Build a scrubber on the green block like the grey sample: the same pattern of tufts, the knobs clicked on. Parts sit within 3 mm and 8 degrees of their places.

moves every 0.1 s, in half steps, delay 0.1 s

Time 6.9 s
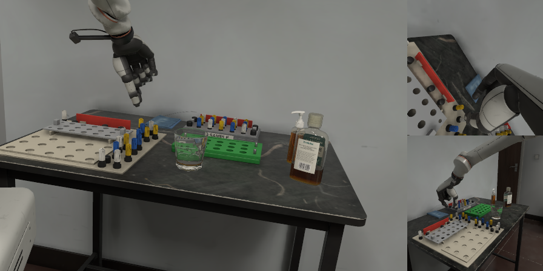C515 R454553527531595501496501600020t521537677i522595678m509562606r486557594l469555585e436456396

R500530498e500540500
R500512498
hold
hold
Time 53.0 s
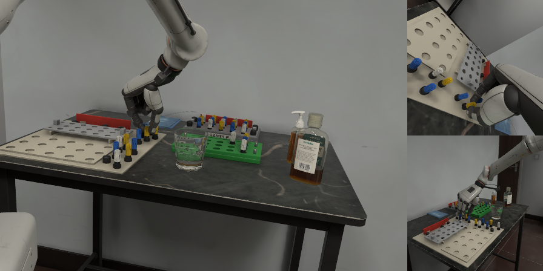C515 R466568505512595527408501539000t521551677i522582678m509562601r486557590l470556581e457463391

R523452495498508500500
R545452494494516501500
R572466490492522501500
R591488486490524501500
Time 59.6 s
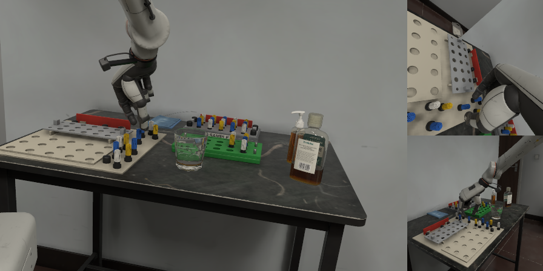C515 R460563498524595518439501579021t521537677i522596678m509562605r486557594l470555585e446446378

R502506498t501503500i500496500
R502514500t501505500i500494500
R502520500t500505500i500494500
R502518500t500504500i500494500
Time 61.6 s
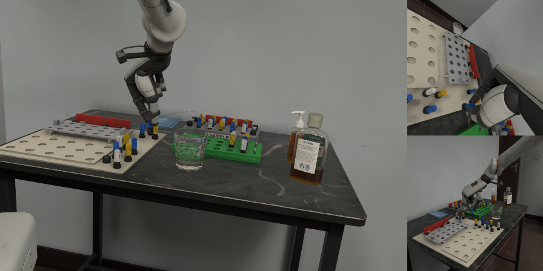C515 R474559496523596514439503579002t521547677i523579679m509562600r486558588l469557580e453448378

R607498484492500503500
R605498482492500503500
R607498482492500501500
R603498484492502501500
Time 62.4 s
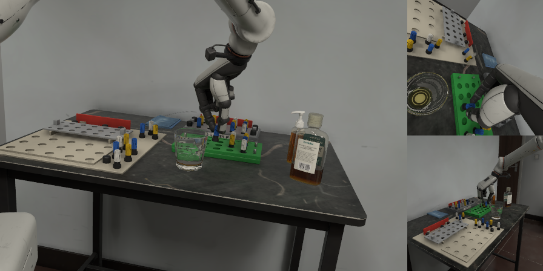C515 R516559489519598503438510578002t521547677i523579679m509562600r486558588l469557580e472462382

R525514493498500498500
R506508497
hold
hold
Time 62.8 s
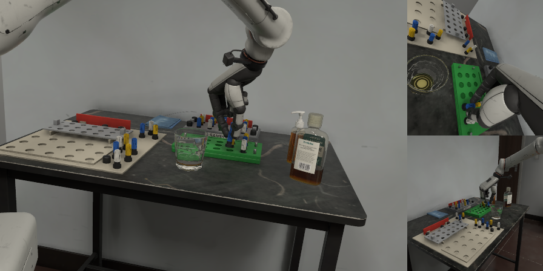C515 R523562488519598502438511578002t521547677i523579679m509562600r486558588l469557580e476467384

hold
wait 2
R500500502
R501504506
R501506506
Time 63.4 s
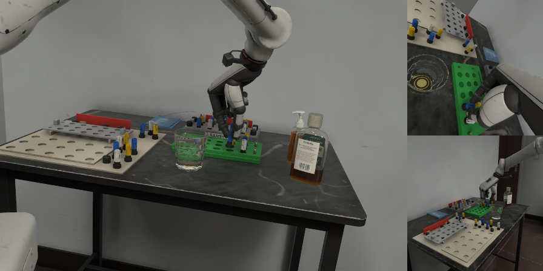C515 R523562489520598502439511578002t521547677i523579679m509562600r486558588l469557580e477468384

R501504506500500498500
R501502504
R500504502
R500504502
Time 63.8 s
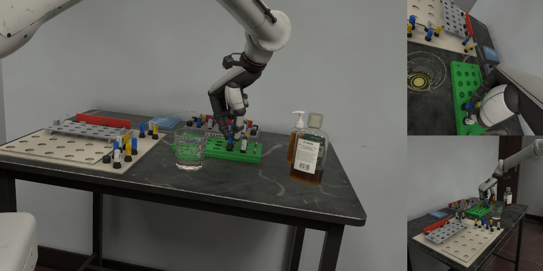C515 R524564490520598501439512578002t521547677i523579679m509562600r486558588l469557580e477470385

R500504502502500500500
R498502498506500499500
R497502492512500498500
R498500488521500497500
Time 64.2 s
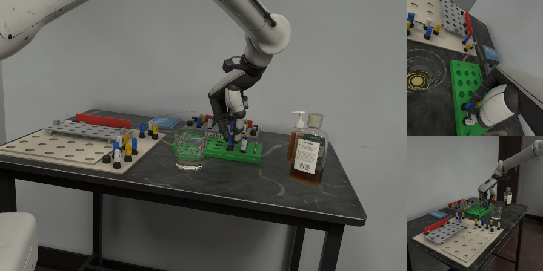C515 R524565491521598504439510578002t521548677i523579679m509562600r486558588l469557580e477468384

R496502483525500495500
R498502484519502495500
R499500490508502497500
hold
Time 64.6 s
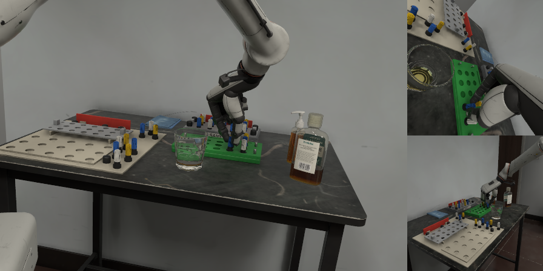C515 R524566489524596518439500579002t521547677i523579679m509562600r486558588l469557580e475461379

hold
hold
R498498498t500502499i500499499m500500499
Rt499500500i500499500m500500499
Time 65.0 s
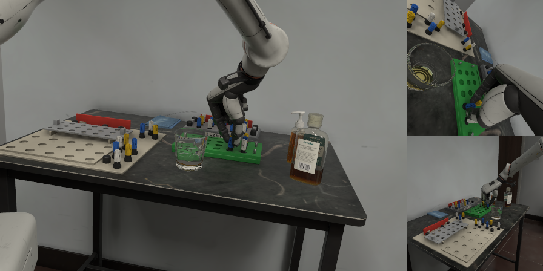C515 R524566489523596518439500579002t521547677i523579679m509562600r486558588l469557580e475461379

Rt500499500i500501500m500500501
R498496498t500498500i500502500m500500501
R498494498t501498500i500503500
R496490499t500497500
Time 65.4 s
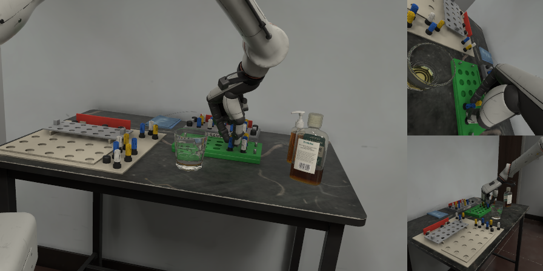C515 R524566489523596518439500579004t521546677i523580678m509562600r486558588l469557580e475461379

R490476499t500493500i498510500m500500502r500500502l500499502
R478464499t500489500i499514500m500500503r500500503l500500502
R450464499t500492500l500500502
R421476503500498500500t500498500m500500502r500500503l501500502
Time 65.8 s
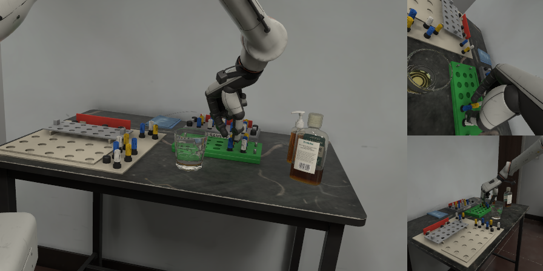C515 R521561489524595518439500579019t521537677i522592678m509563602r486558590l469557581e472456377

R401488513m500499502
R394496524r500499502l501499502
R396498536m499500501
R399498545500498500500
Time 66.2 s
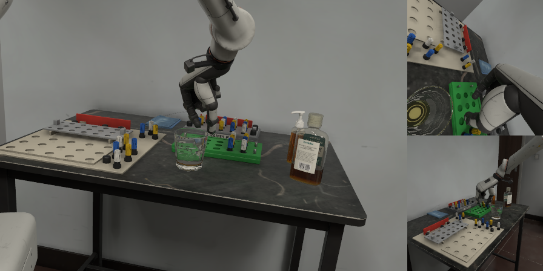C515 R500559493523595518439500579021t521537677i522596679m509562605r486557593l470556584e462451378

R400498549m500500501
R402498549
R402498549500498500500
R402498549
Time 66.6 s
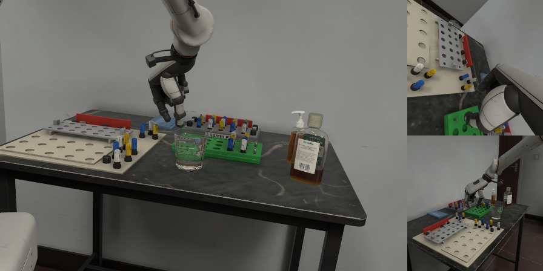C515 R481559503524596518438501579021t521537677i522596679m509562606r486557593l470556584e455452381

R415502545
R433508535
R457516522
R478518511
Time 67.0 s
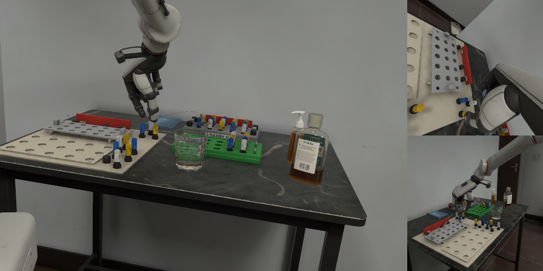C515 R461561513524596517438502578021t521537677i522596679m509562606r486557593l470556584e448456388

hold
hold
R502496498
hold
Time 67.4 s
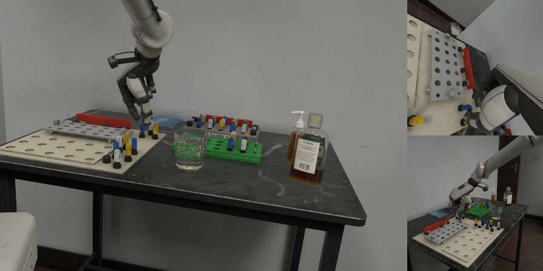C515 R460563514524595518438501578021t521537677i522596679m509562606r486557593l470556584e448456388

R500500498t500504500i499495500
R502506498t500506500i500493500
R502512498t500506500i500493500
R502516498t500505500i501492500
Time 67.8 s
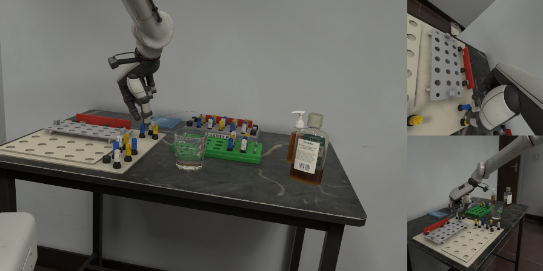C515 R460564514524595518438501578014t521541677i522591679m509562606r486557593l470556584e448457389

R500516498t500505500i501493500
R500514498t500505500i501493500
R500510498t500505500i501493500
Rt500505500i501493500
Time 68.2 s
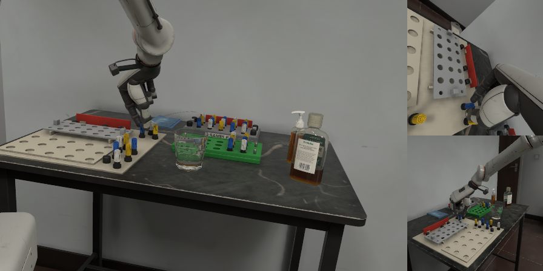C515 R460568514524595518437501578005t522547677i523583679m509562606r486557593l470556584e448458390

Rt500503500
Rt500504499i500495498m500500498r500500499l500500499
Rm500500496r500501497l500500497
Rm500500495r500500496
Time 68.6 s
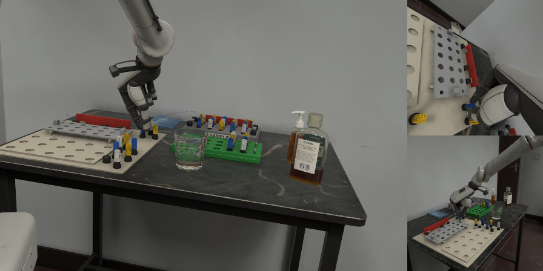C515 R461568514524595518438501578001t521548678i523579679m509562605r486557593l470556584e448458390

Rm500500496r500500496l501501497
R498494500
R500480500
R502460500m500500498r499501499l500500499
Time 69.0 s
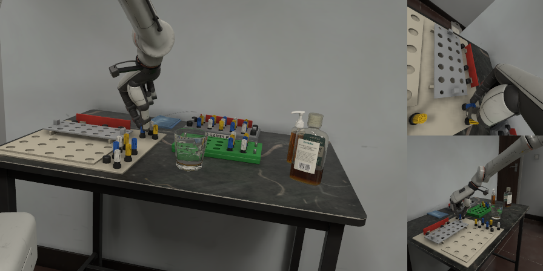C515 R460568514524595518437501578001t521548677i523579679m509562600r486557589l470556580e448458390

R512436502498500500500
R527424506494500501500
R561438512492500503500
R593470513492502503500
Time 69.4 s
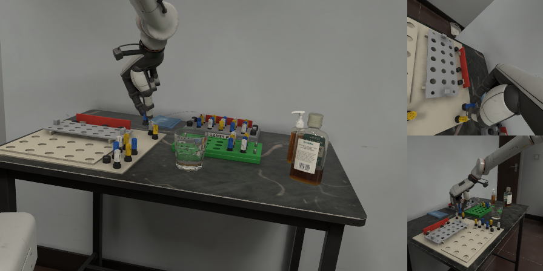C515 R465554516523596516437502578001t521548677i523579679m509562598r486558588l469557579e450458389

R611492501492502503500
R615496487492500503500
R608496476494500501500
R607498470494502501500
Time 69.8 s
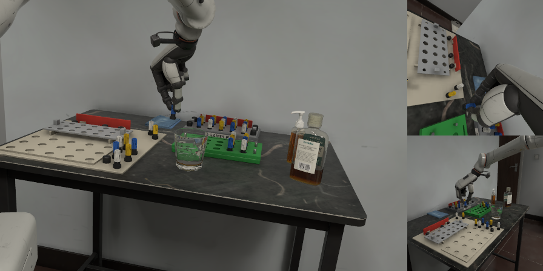C515 R488553515521597509438506578001t521548677i523579679m509562598r486558588l469557579e462467392

R608500466492502501500
R603508468492502501500
R586522474494502501500
R561538480494500501500
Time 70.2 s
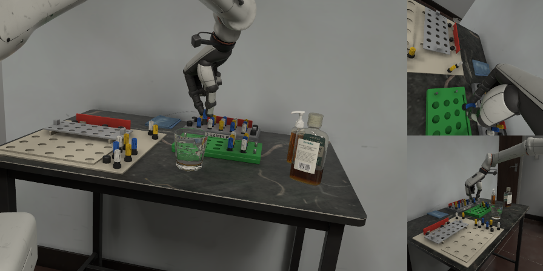C515 R511554508520598504439509578001t521548677i523579679m509562598r486558588l469556579e473478393

R532538490496500499500
R513530496
R500512498
hold
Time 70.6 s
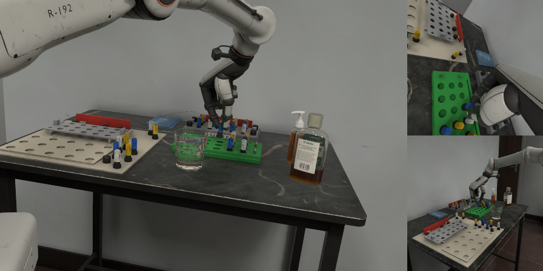C515 R517562506519598502439511578001t521548677i523579679m509562598r486558588l469557579e476484394

hold
hold
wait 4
R498498498
R500502502
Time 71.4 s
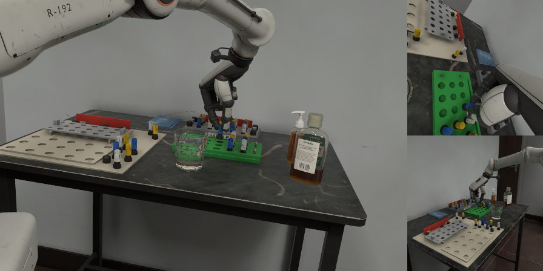C515 R517562506520598502439511578001t521548677i523579679m509562598r486558588l469557579e475484394

R499506504
R499508506
R501504504
R501502504
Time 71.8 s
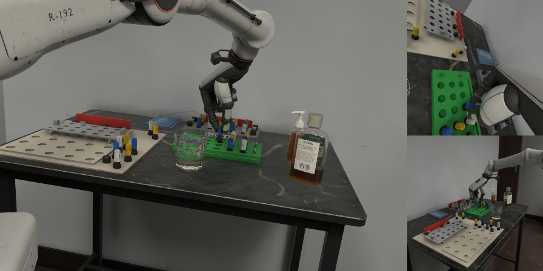C515 R517563507520598501439511578001t521548677i523579679m509562598r486558588l469557579e476487395

R500504502
R500504502
R500504500504500499500
R499504494510500497500
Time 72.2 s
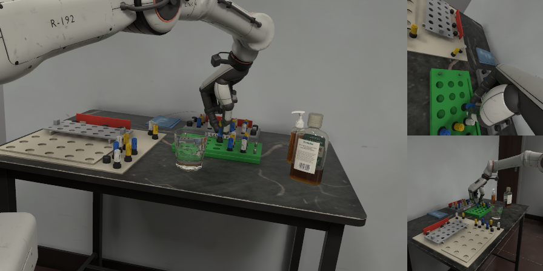C515 R518565508520598502439511578001t521548677i523579679m509562598r486558588l469557579e476490396

R496502487519500497500
R496500483523500495500
R496502483521500495500
R498500488512500498500
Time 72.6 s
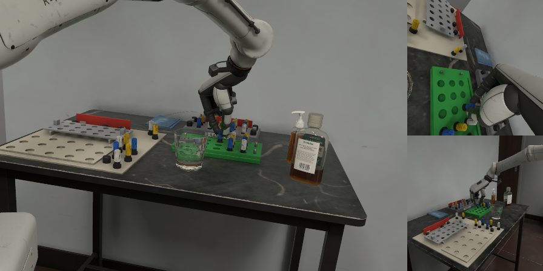C515 R518566507522597513439503579001t521548677i523579679m509562598r486558588l469557579e474476391

hold
hold
Rt501504499i500497499r500500499
R498498498t500502500i500499500
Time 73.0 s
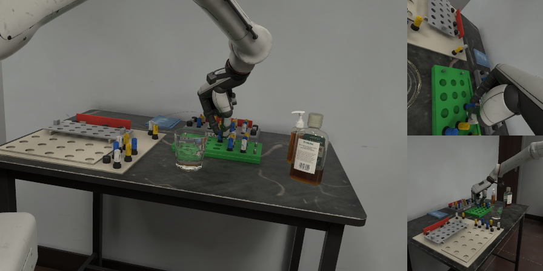C515 R517566506523596518439500579001t521548677i523579679m509562598r486558588l469556579e474471388

Rt500499500i500501500r500500501
R498496498r500500501
R498494498t500498500i500501500
R496490497t500498500i499502500
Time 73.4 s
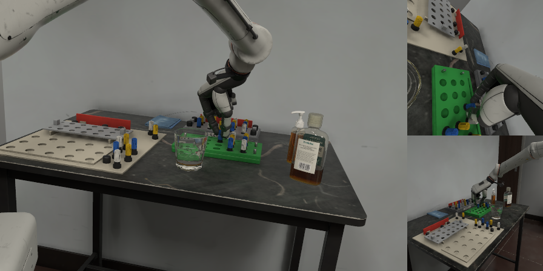C515 R517566506523596518439500579003t521547677i523581679m509562598r486558588l469556579e474471388

R488480496t500496500i499504500
R473470492t501492499i499511499m500500503r500500502l500500502
R444474484500498498500t501489499i499514499m500499504r500500503
R416484476500494498500t500493500m500499505r500500503l500500502
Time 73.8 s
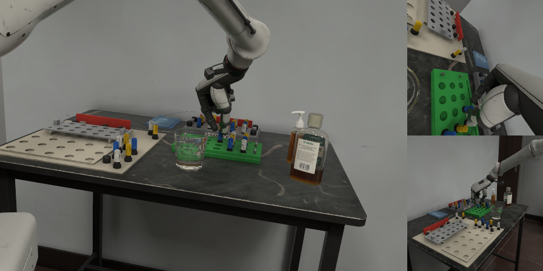C515 R515563506523596518439500579009t521543677i522585678m509562599r486558589l469556580e472468387

R399492472500492500500t500497500m499500503r500500503l501500502
R395496469500492500500m499501503r500500503l501500502
R392498465498492500500l501500502
R392498461498492500500t500501500m500500501l500499502
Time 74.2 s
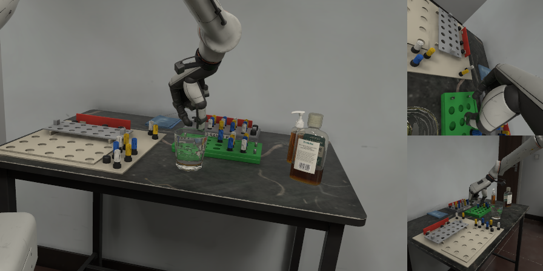C515 R495561501523595520435500576022t521536677i522596678m509562604r486557593l470556583e462455382

R399498454498492502500
R401498444498490502500
R405496439500490500500l501500500
R408498437500492500500
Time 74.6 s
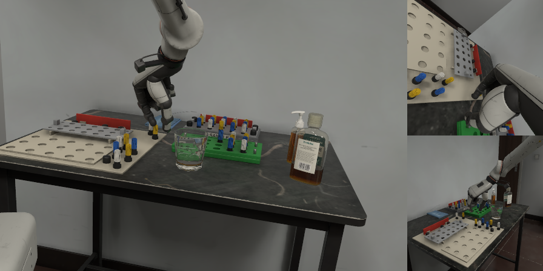C515 R470561489522595521430500571021t521537677i522596678m509562605r486557594l469555585e450443372

R419500442498492502500
R434502455498494502500
R454506467498496502500
R472510480
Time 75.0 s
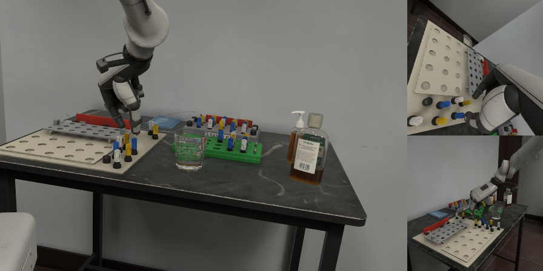C515 R454561478522595523426501568021t521537677i522596678m509562605r486557594l470555584e444437365

R489506490
hold
R500498498
hold
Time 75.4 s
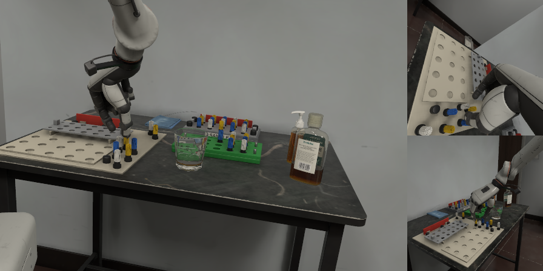C515 R451563477521595522426501567021t521537677i522596678m509562605r486557594l470555584e444437365

hold
hold
hold
R502500500
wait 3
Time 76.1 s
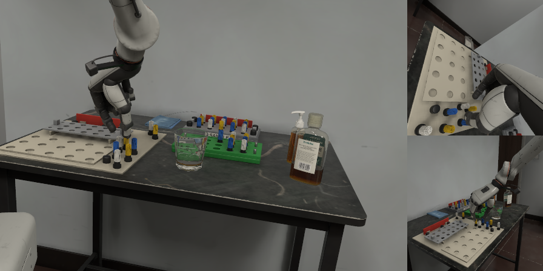C515 R452563477521595522426501567021t521537677i522596678m509562605r486557594l470555584e444437365

R498504498t500503500i500498500
R498512498t500505500i500496500
R498518498t500505500
R500518498t500505500i500496500
